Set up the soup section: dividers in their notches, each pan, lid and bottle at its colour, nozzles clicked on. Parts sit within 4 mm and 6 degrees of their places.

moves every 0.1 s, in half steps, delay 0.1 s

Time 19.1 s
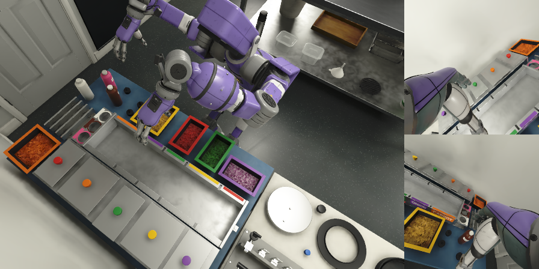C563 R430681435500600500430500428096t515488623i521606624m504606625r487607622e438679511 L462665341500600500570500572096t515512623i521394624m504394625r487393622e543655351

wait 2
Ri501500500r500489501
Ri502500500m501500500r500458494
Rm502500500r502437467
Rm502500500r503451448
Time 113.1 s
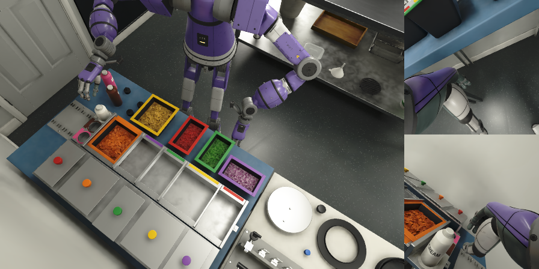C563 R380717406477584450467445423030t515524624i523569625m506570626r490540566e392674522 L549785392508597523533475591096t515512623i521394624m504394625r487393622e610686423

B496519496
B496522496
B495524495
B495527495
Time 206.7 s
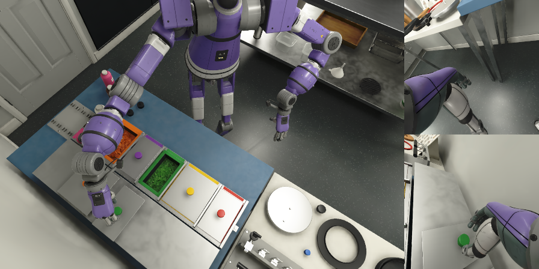C563 R424720286500600500519500402041t515519625i524575625m506575625r490540566e432675381 L601785403495597524482475595096t515512623i521394624m504394625r487393622e638686461

R502538499i500499500m500499500
R500530500t501509498i500497499m500497499r500500499
R500518500t500501500i500497500m500498500r500500501
Rt500505499m500497500r500500499
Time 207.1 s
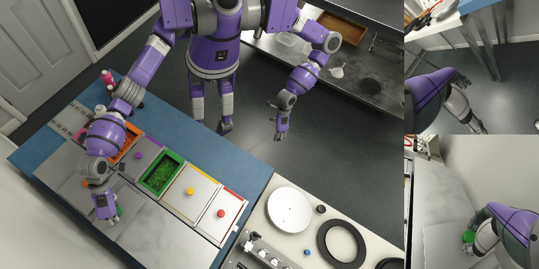C563 R424727286500600500519500402031t516525624i524572625m506571625r490540565e434677381 L601785403495597524482475595096t515512623i521394624m504394625r487393622e638686461

Rt500510498i499496500m500495499r500500497
Rt501512497i499495499m500495498
Rt501512497i499494499m500494498r500500497
Rt501512497i500493499m500493498r500500497
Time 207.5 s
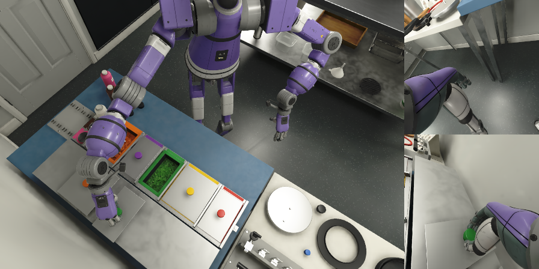C563 R424727286500600500519500402023t515531623i523569625m506568624r490540562e434677381 L601785403495597524482475595096t515512623i521394624m504394625r487393622e638686461

hold
Rt501513496i499493498m499493498r500500497
Ri499493498m499492498
Rr500501497
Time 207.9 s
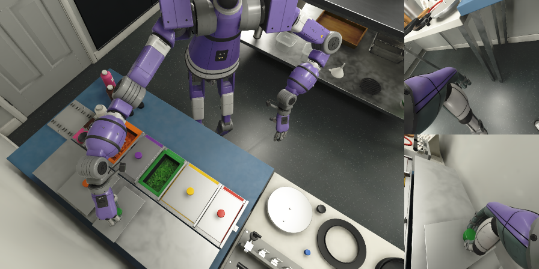C563 R424727286500600500519500402022t515531623i524568625m506567624r490540559e434677381 L601785403495597524482475595096t515512623i521394624m504394625r487393622e638686461

R501496502
R505482507
R512468513m500494498r500501499
R531472537
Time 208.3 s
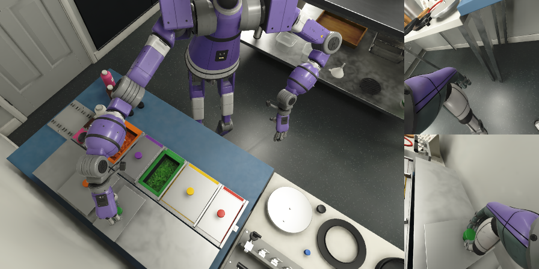C563 R425723287500600500519500402022t516531623i524568625m506567624r490542557e431678383 L601785403495597524482475595096t515512623i521394624m504394625r487393622e638686461

R551486562
R563498578
R567498580e450522568
R567500580502500499500
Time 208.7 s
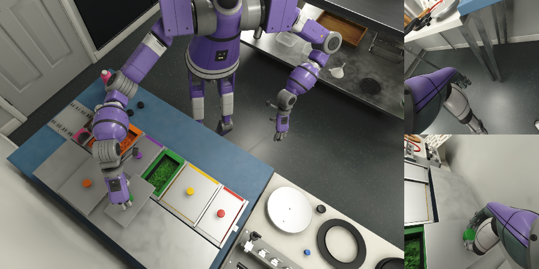C563 R437721301499600499518500402022t516531623i524568625m506567624r490542556e421686397 L601785403495597524482475595096t515512623i521394624m504394625r487393622e638686461

R568500582
R568502582502502499500
R566502578
R561508572
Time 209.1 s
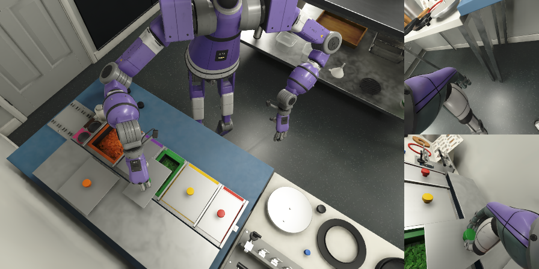C563 R451722318499600500518500402022t516531623i524568625m506567624r490542556e414688408 L601785403495597524482475595096t515512623i521394624m504394625r487393622e638686461

R553518563
R534528540
R514532517
R503522505
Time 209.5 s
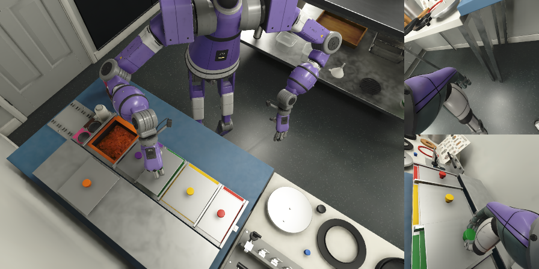C563 R459727327499600500518500402022t516531623i524568625m506567624r490542556e413690413 L601785403495597524482475595096t515512623i521394624m504394625r487393622e638686461

R500510500
hold
hold
R501506502500500503500
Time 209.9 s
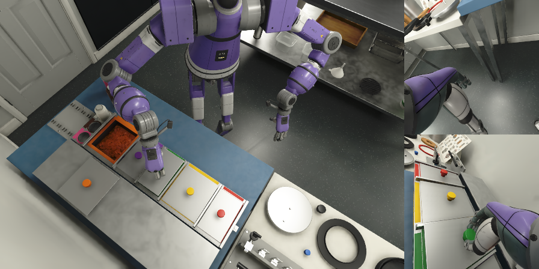C563 R459728327500600500518500402022t516531623i524568625m506567624r490542556e414691413 L601785403495597524482475595096t515512623i521394624m504394625r487393622e638686461

R502516503497502507500
R502520503497502507500
R500518503499500506500t500513496i499492498m501494498r500501499
R498516501
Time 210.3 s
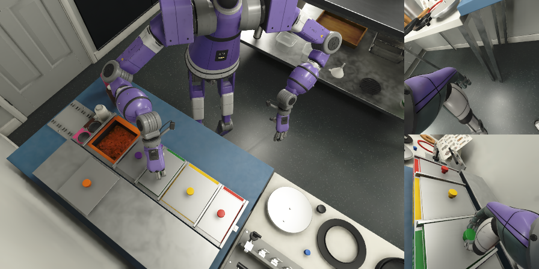C563 R459732328495600499517500401022t515531623i524568625m506567624r490543556e414692413 L601785403495597524482475595096t515512623i521394624m504394625r487393622e638686461

R499514498
R500508497
R500502497t500510498i499494499m500495499
Rt500504500i500498500m500498500
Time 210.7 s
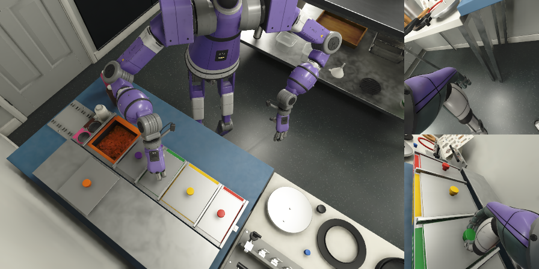C563 R459733327495600499517500401023t515530624i524568625m507567625r490543555e415693413 L601785403495597524482475595096t515512623i521394624m504394625r487393622e638686461

Rt500500499i500501500m500501500
Rt500499500i500502500m500502500
R500502500t500499500i500502500m500502500
Rt500498500i500503500m500502500
Ri500502500m500502500
Rt500498500i500499500r500500501
Rt500497500i500499500r500498505
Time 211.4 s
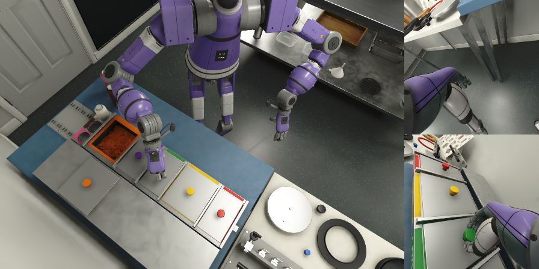C563 R459734327495600499517500401029t515527624i524571625m507571625r490543555e415693413 L601785403495597524482475595096t515512623i521394624m504394625r487393622e638686461

Rt500496500m500501500r500499505
Rt500496501i499501500r500499505
Rr500499505
Rr500499505
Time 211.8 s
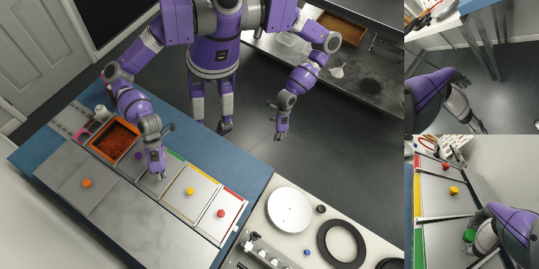C563 R459734327495600499517500401034t515522624i524571625m507572625r490541562e415693413 L601785403495597524482475595096t515512623i521394624m504394625r487393622e638686461

R500496500
R496478498
R488458497t500498500i500503500m500503500
R457452489t500497500
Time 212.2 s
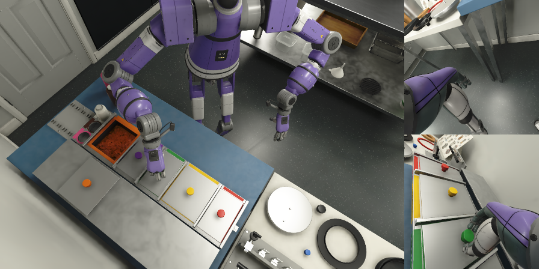C563 R458729327495600499517500401036t515522625i523572625m507572625r490541565e414691413 L601785403495597524482475595096t515512623i521394624m504394625r487393622e638686461

R426458482
R403470478500500497500
R395478474
R390482473500500497500
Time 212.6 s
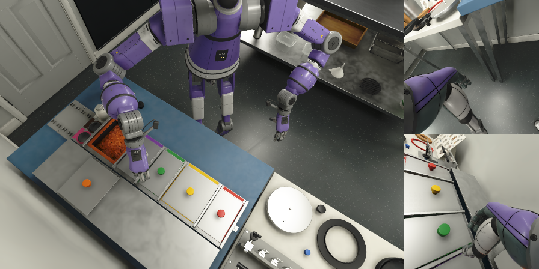C563 R440722323496600499517500401040t515519625i523574625m507575625r490541565e407682415 L601785403495597524482475595096t515512623i521394624m504394625r487393622e638686461

R393484474500498497500
R393484474
R393484474499500498500
R393484474
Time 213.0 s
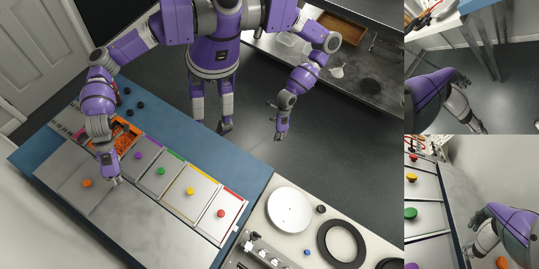C563 R417719317498600499518500402040t515519625i523574625m507575625r490541565e405676415 L601785403495597524482475595096t515512623i521394624m504394625r487393622e638686461

R393486474502500499500
R395486474
R407490476500500500500
R434506483500500500500
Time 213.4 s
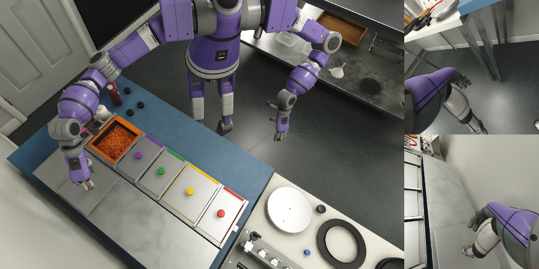C563 R396716312500600500518500402040t515519625i523574625m507575625r490541565e409675406 L601785403495597524482475595096t515512623i521394624m504394625r487393622e638686461

R463520492
R486520498
hold
hold
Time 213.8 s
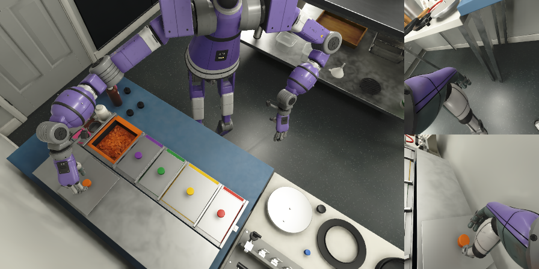C563 R391719311500600500518500402040t515519625i523574625m507575625r490541565e411675402 L601785403495597524482475595096t515512623i521394624m504394625r487393622e638686461

hold
R500518500
R500534500t500504500i500498500m500497500
R500538500i500499500m500499500
R500528500t501510498i500497499m500497499r500500499
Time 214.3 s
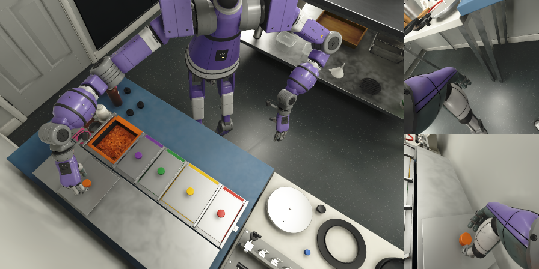C563 R391724311500600500518500402037t515521625i523573625m507573625r490541565e412677402 L601785403495597524482475595096t515512623i521394624m504394625r487393622e638686461

R500516500t500501500i501500500m499500500r500499501
R500506500t500505499i500498500m500497500r500499500
Rt501510498i499495500m500495499r500500497
R500500500500498500500t501511497i499494499m500494498r500500497
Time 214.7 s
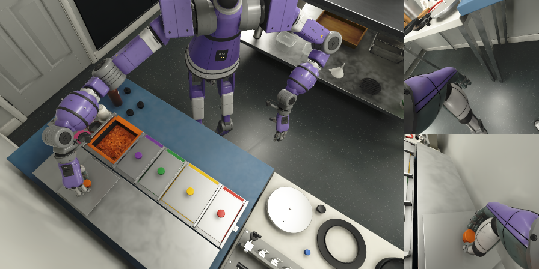C563 R391726311500600500518500402030t515526624i524571625m506571625r490540566e413678402 L601785403495597524482475595096t515512623i521394624m504394625r487393622e638686461

R500500500t501511497i500495499m500495498r500500497
Rt501510497i500494499m500495499r500500497
Rt501512497i499493499m500494499
Rr500500497
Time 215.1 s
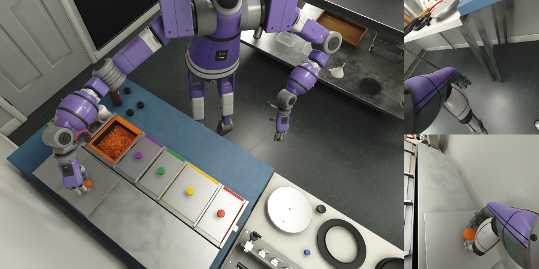C563 R391727311500600500519500402023t516531623i524569625m506568624r490540561e413678402 L601785403495597524482475595096t515512623i521394624m504394625r487393622e638686461

Ri499492499m500494499r500501497
Rt500513496i499492498m500493498
R501498502i499491498r500501498
R503484508
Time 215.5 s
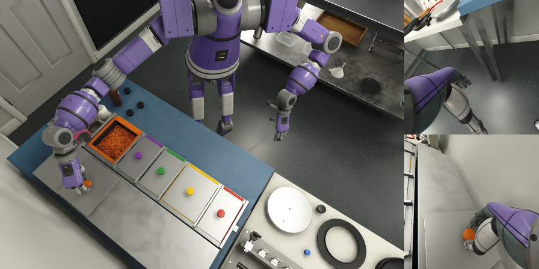C563 R391726311500600500519500402022t516531623i523568625m506567625r490541558e413678402 L601785403495597524482475595096t515512623i521394624m504394625r487393622e638686461

R503468518
R507472537t501514496i499492498r500501499e459480556
R511484556500502500500e448472579
R518496566e452468584
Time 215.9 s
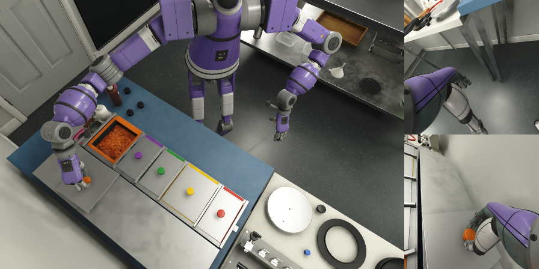C563 R392722317499600500519500402022t515531623i523568625m507567625r490542556e405674413 L601785403495597524482475595096t515512623i521394624m504394625r487393622e638686460

R518494563e466478576
R520500559500498497500e482504567
R517500559e493524562
R518502573502500499500e499540574
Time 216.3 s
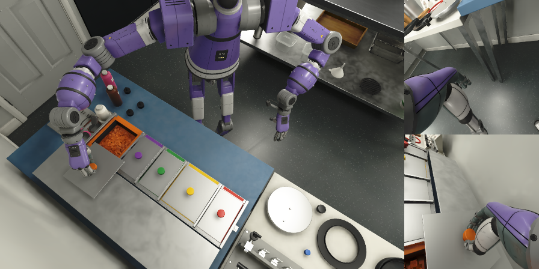C563 R396722329500600500519500402022t515531623i523568625m507567625r490542556e400674427 L601785403495597524482475595096t515512623i521394624m504394625r487393622e638686461

R520498589
R522500603
R521496601
R521506598502502499500
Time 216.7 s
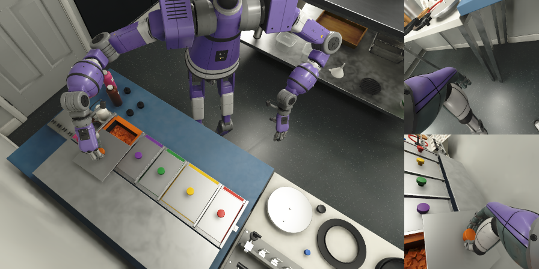C563 R400721348500600499518500402022t515531623i523568625m507567625r490542556e403685447 L601785403495597524482475595096t515512623i521394624m504394625r487393622e638686461

R520514586
R517526562t502514496r500501500
R509534530
R503528508
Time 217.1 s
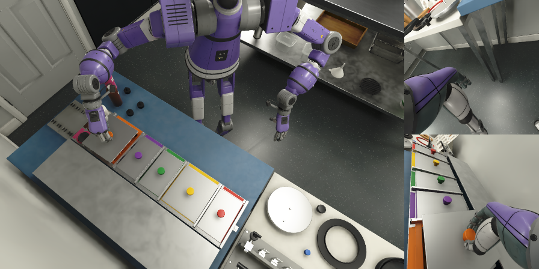C563 R404725364500600500517500402022t515531623i523568625m507567625r490543556e409691459 L601785403495597524482475595096t515512623i521394624m504394625r487393622e638686461

hold
hold
hold
R503514500498502501500
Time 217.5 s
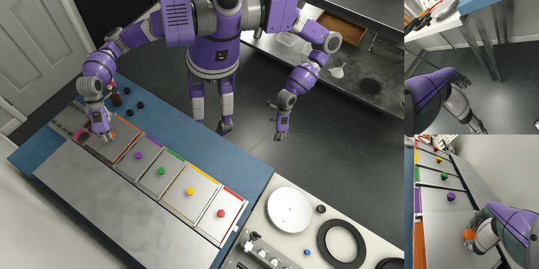C563 R404728365500600500518500402022t515531623i524568625m507567625r490543556e409691460 L601785403495597524482475595096t515512623i521394624m504394625r487393622e638686461

R504528502497504500500
R502528503
R501518502
R499510498
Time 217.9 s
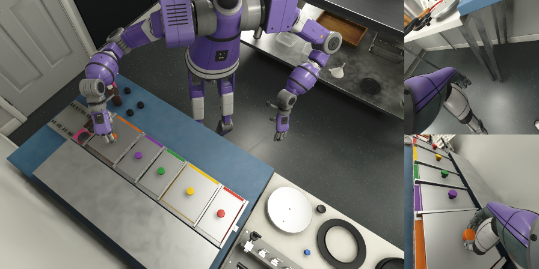C563 R405733365500600499516499401022t515531623i524568625m507567625r490543556e411693461 L601785403495597524482475595096t515512623i521394624m504394625r487393622e638686461

R496504498t502511497i499494498m500495498
Rt501504499i500498499m500498499
Rt500499500i500501500m500501500
Rt500499500i500501500m500501500
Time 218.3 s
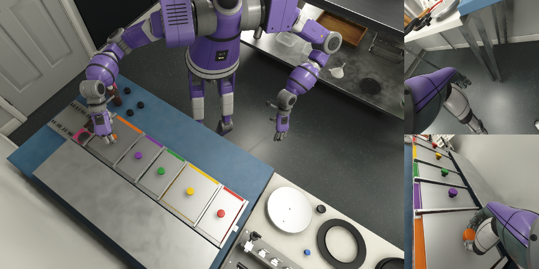C563 R404734365500600499516499401025t516529624i524570625m507568625r490543556e411693461 L601785403495597524482475595096t515512623i521394624m504394625r487393622e638686461

Rt500498500i500502500m500502500
Rt500498500i500502500m500502500
Rt500497500i500502500m500503500
Rt500496500m500501500r500499502
R499500498t500496500m500501500r500498506
Rr500497507
Rt500498501m500501501r500498506
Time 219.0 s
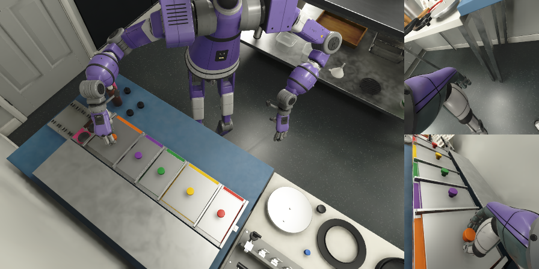C563 R404734365500600499516499401033t515524624i524572625m507571625r490542560e411693460 L601785403495597524482475595096t515512623i521394624m504394625r487393622e638686461

Rr500499504
hold
R501496502t500499500
R503482500r500500501
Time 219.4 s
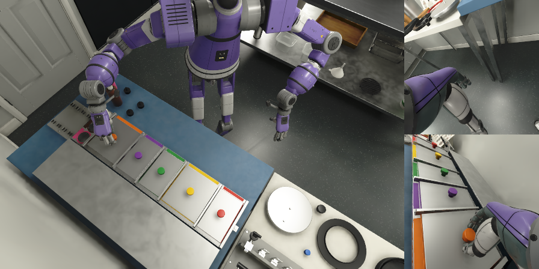C563 R404734365500600499516499401035t515522624i524572625m507572626r490540565e411693461 L601785403495597524482475595096t515512623i521394624m504394625r487393622e638686461

R509466499500498500500t500497500i500502500m500502500
R530452493500492500500t500492500i500508500m500508500
R549442490500486500500t500487500i500513500m500513500
R565440488501482502500t500489500
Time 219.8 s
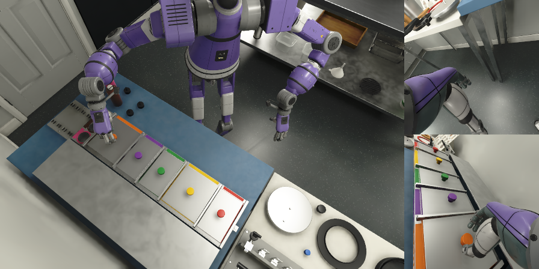C563 R408726364500600499520499402046t515517624i524578625m507578626r490540566e409691459 L601785403495597524482475595096t515512623i521394624m504394625r487393622e638686461

R571438486500480500500
R570442487500480500500e478470469
R561452489502482499500e480472468
R544478493502486499500
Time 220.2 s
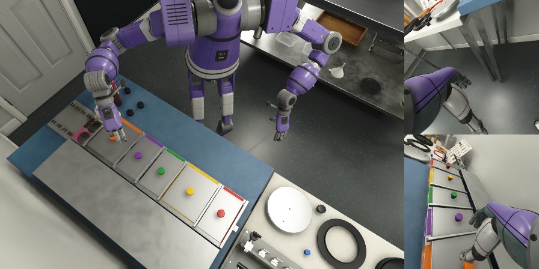C563 R423713361499600499533499406062t515508624i524585625m507585626r490540566e404685453 L601785403495597524482475595096t515512623i521394624m504394625r487393622e638686461

R525504494
R510512497500496500500
hold
hold
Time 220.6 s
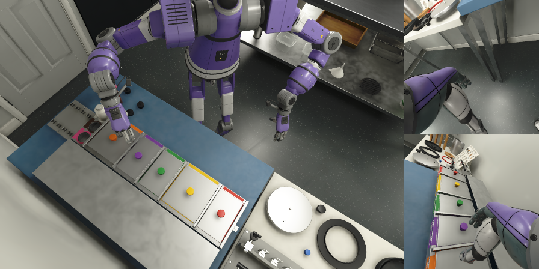C563 R427713360500600500538500408063t515508624i524586625m507585626r490540566e404685451 L601785403495597524482475595096t515512623i521394624m504394625r487393622e638686460

hold
B497499496
B489495484
B476488467
B464483450
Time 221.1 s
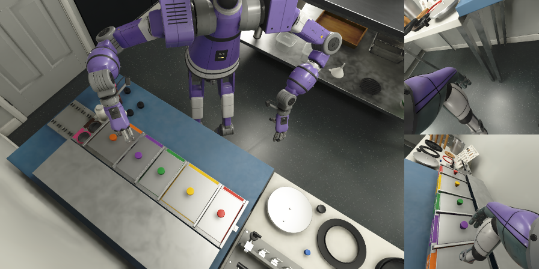C563 R423713364499600500536500407063t515508624i524586625m507585626r490540566e401685461 L598785403496597525485475596096t515512623i521394624m504394625r487393622e635686459

B455479439
B450478432
B451478434
B454480437
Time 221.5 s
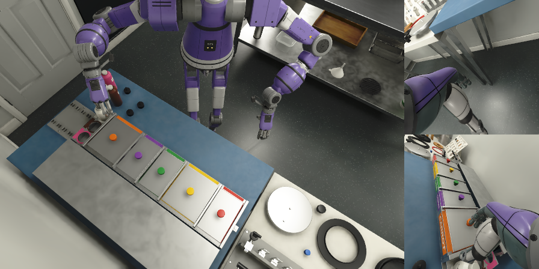C563 R396713402500600500518500402063t515508624i524586625m507585626r490540566e392685501 L575785408500597525502475597096t515512623i521394624m504394625r487393622e621686456

B463483448
B474488464
B486493480
hold
